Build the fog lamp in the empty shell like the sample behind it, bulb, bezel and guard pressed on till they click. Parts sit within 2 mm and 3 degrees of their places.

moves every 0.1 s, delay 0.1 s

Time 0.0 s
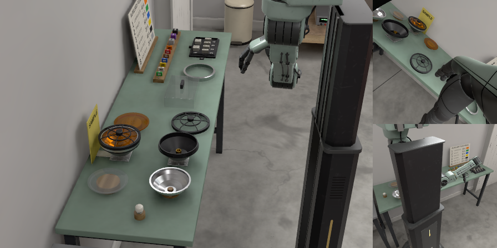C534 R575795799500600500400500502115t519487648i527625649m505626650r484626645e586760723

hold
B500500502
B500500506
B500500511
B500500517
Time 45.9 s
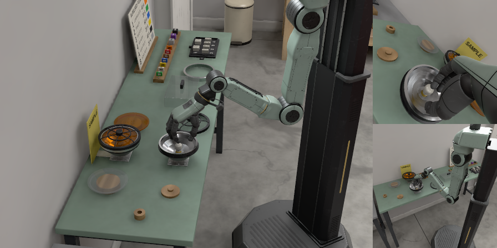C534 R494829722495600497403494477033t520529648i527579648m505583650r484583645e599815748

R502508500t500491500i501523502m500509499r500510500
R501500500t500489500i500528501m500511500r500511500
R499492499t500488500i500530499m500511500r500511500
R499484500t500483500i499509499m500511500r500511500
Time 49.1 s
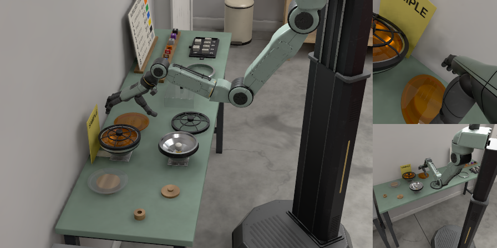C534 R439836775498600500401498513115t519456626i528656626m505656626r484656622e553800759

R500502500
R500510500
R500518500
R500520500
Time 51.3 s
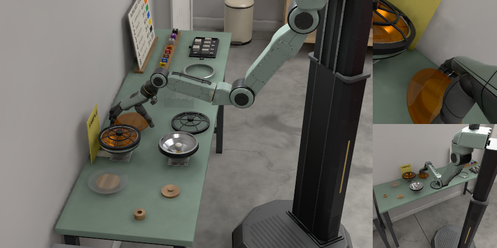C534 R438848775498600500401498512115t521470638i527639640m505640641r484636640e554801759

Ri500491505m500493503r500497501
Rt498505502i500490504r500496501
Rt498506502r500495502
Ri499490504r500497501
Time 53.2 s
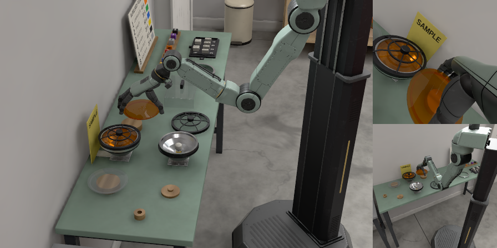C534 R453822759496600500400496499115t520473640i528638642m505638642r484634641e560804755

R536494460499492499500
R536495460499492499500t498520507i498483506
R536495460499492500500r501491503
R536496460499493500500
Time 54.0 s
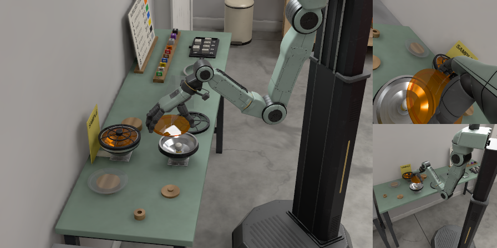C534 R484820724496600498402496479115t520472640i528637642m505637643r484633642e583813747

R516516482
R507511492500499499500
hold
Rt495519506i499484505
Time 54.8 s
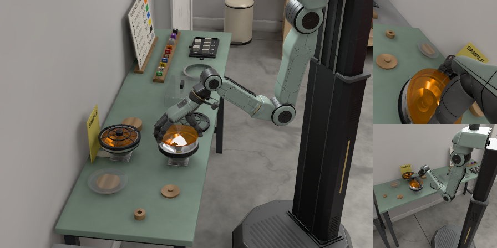C534 R490825717497600497403496476115t520473640i528637642m505638643r484633642e591814746

R499511499t495508502i499491504m501495501r502492502
R499509499t496506502r501493502
R500507500t496505501i499491503m501495501
R501505500t496504501m501495501
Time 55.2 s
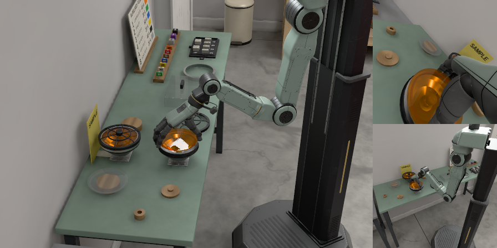C534 R489830716498600498403497476115t519473640i528638642m505638642r484634642e592814746

R501504500t497504501m501496501
R500504500i498492503
hold
Rr501493502
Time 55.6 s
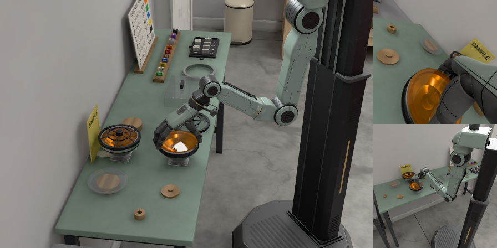C534 R489832716498600498403497476115t520473640i528638641m505639642r484634642e593814747

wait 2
R500501500t499502501i500496502m500498501r501497501
Rt499500500i500500501m500500501r500501500
Rt500499500i500500499m500501500
R500499500t498499499i500500499m500501499r500500499
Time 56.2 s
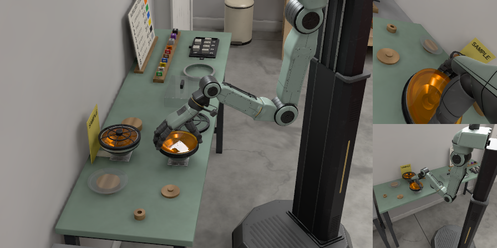C534 R489832716498600498403497476115t520472640i528640641m505640643r484636642e594814747

Rt501499499i500500499m500501498r500500499
Rt498499499i500501499m500501498r500501499
Rt498495497i499505496m500505495r500505496
Rt498492494i499508493m500507492r500511491
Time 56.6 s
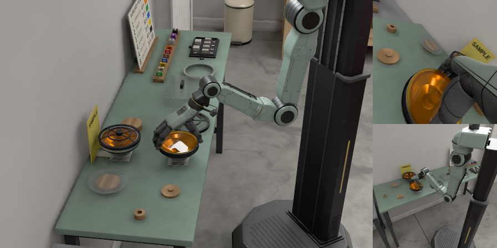C534 R489832716498600498403497476115t520471639i528641640m505642640r483637640e594814747

Ri500506495m500505495r500511490
Rt501498498i500502498r500507494
R500498500t501501501m500500501
R500495500
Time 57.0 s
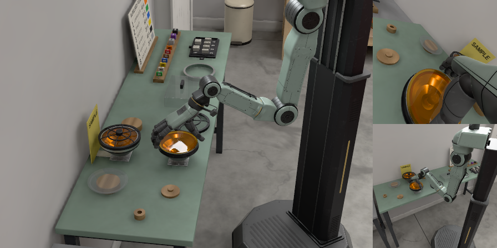C534 R489832716498600498403497476115t519464634i527647634m505647635r483648631e593814747

R500490500t500501501
R501486500
R500483500
R500481500
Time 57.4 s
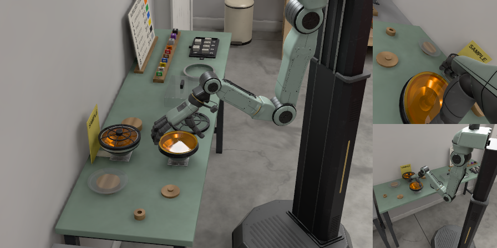C534 R489827716497600498403497476115t519465635i527646634m505647635r483648631e592814746

R500484500
R500493501
hold
hold
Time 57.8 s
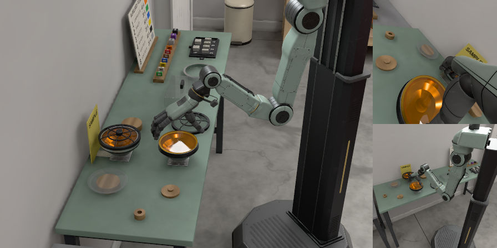C534 R489822717498600498403497476115t519465635i527646634m505647635r483648631e588814745

hold
R501496515500501500500t500503502i500497503m500496503r501496503
R501493531500503500500t501507504i500493506m500493506r501493506
R502494544500504500500t501510506i500490508m500490508r500490508
R503497552500505500500t500510505i500489508m500489508r500489508
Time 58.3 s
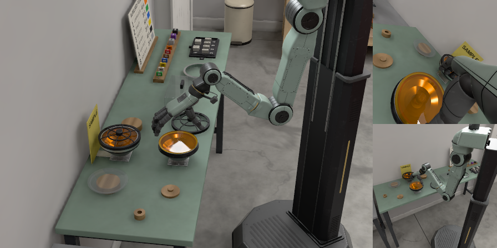C534 R490820726497600498402497479115t520469638i527642638m505642640r484643635e589814748

R503500555500507500500i500489507m500489507r500489507
R503501555501507499500t500504502i500489506m500489506r500489506
R502500555501508499500t500504502i500489505m500489504r500489504
R502501555501508500500t500506503i500489503m500488502r500489502
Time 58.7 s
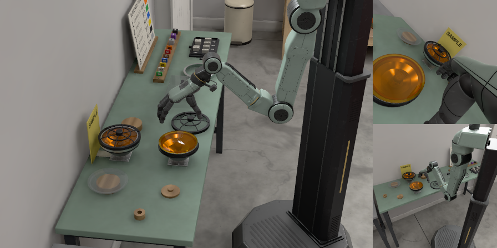C534 R491820747497600498401497487115t519478642i527630646m505630648r484631643e591814751

R502502555501509500500t500507505i500489502m500489501r500490501
R503501555501509499500t500509504i500491500m500490500r500490501
R502501555501510499500t500510503i500492500m500490500r500490500
R502502555501510499500t500512502i500492500m500489500r500489500
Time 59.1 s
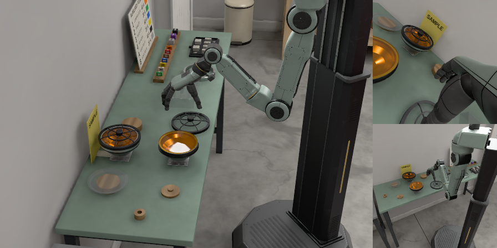C534 R493820771498600498400498500112t519485647i527616650m505616650r484617645e590814754

R502502555501510500500t500512501i500491500m500489500r500489500
R502502555501510500500t500508500i500489500m500489500r500489500
R502503554501511499500t500507499i500489500m500489500r500489500
R502503554501511499500t500508500i500489500m500489500r500489500
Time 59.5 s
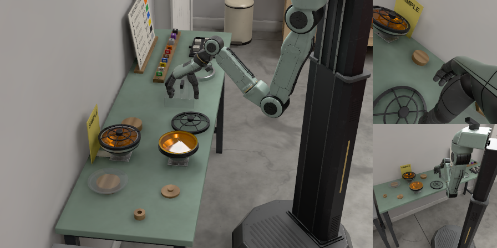C534 R494821799498600498401498517082t519500649i527603650m505601650r484602645e586812762

R502503555501511500500t500510500i500489500m500489500r500489500
R502502555501511500500t500511500i500489500m500489500r500489500
R502502555501511500500t500511500i500489500m500489500r500489500
R502502554501510499500t500511500i500490500m500495500r500495500
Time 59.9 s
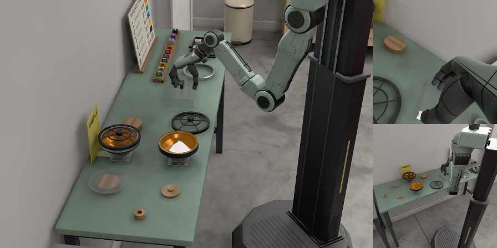C534 R495823820498600498405499531060t519510649i527590650m506588650r484590645e582811769

R502503554501510499500t500511500i500496500m500496500r500496500
R502503555502511500500t500511500i500497500
R502503555502511500500t500511500
R502503554501510500500t501510498i500493499m500496499
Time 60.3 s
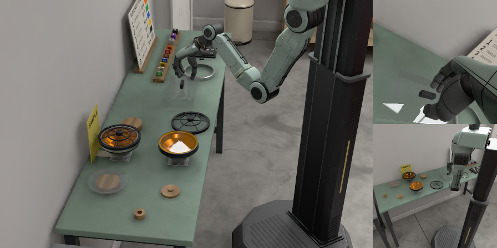C534 R497824844499600499411500546039t519524649i527582650m506582650r484583645e578807779

R502503555501509500500t500501500i500499500m499500500
R501504555501509500500t500501500i500501500m500501500
R501505554501509500500
R501505554501509500500
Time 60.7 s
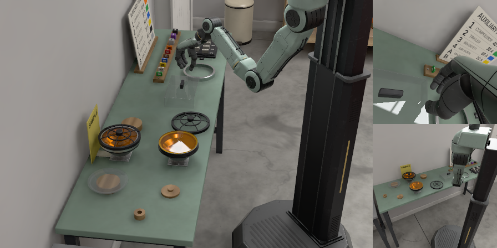C534 R499826868499600499419500558030t520530649i527579650m505580650r484582645e574800792

R502506554501508500500
R502507554502507500500
R501509550502506500500
R501510545501505500500
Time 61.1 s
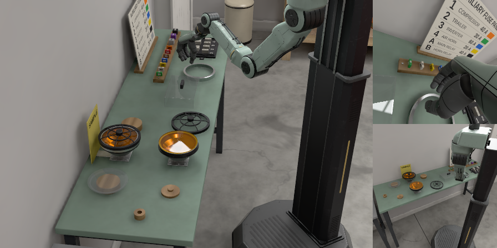C534 R500828892500600499426501567031t520531649i527581650m506581650r484582645e570791805

R500513537501504500500
R500518528502503500500
R499517516
R499508505501501501500
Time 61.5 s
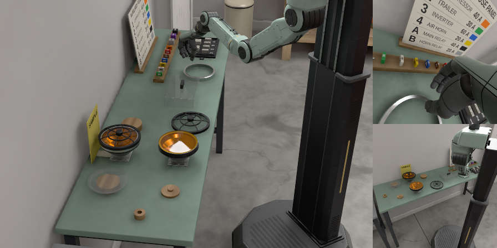C534 R501835909500600499430501572031t520531649i527581650m506581650r484582645e568780817

R498501500
R499500499501500500500
R499500499
R499506499
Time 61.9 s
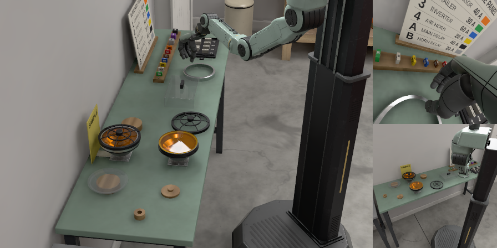C534 R501837911500600500431500572031t520531649i527581650m506581650r484582645e567779818

R499516499
R499520499
R499518500501500500500
R500513500
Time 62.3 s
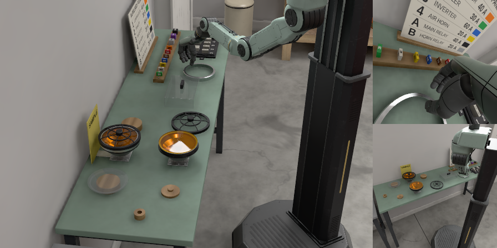C534 R501843911500600500431500572031t520531649i527581650m506581650r484582645e567779818

R500510500
R500506500
hold
hold
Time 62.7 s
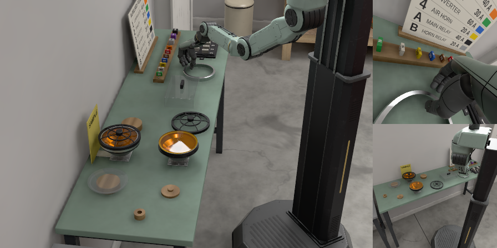C534 R501847911500600501431500572031t520531649i527581650m506581650r484582645e567778818

hold
Rt500502500i500499500m500498500r500498500
Rt500505500i500496500m500495500r500495500
hold
Rt500504500i500496500m500495500r500495500
Rt499504500i500496500m500495500r500495500
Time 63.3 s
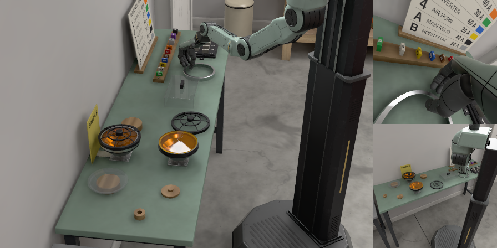C534 R501847911500600501431500572022t520536649i527577650m506577650r484578645e567778818

Rt499504500i500496500m500495500r500495500
Rt500504500i500496500m500495500r500495500
Rt500504500i500496500m500495500r500495500
Rt500504500i500496500m500495500r500495500
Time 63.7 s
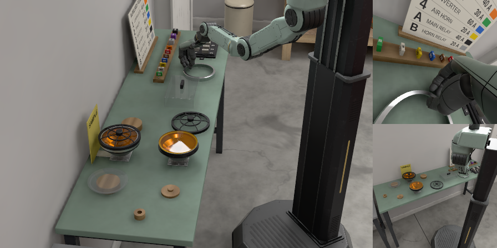C534 R501847911500600501431500572013t519540649i527573650m506572650r484572645e567778818

Rt500505500i500496500m500495500r500495500
Rt500500499i500495500m500498500r500495500
Rt500499499i500495500m500500499r500495500
Ri500495500
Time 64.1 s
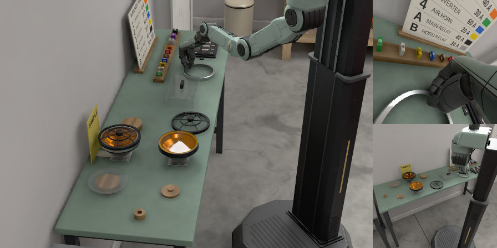C534 R501847911500600501431499572007t519542649i527568650m505568651r484566646e567778818

Rt500506499i500499499m500498499r500497500
Rt501513497i500497498m500496499
Rt501515497i500496498m500495499
Rt501510497
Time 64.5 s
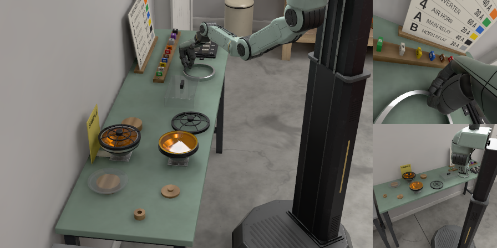C534 R501847911500600501431500572005t519542648i527567650m505567650r484562646e567778818

R500496499t501511497i500494498
R500490499m500495498
R500479499
R500470497500498500500t501512496i499493497
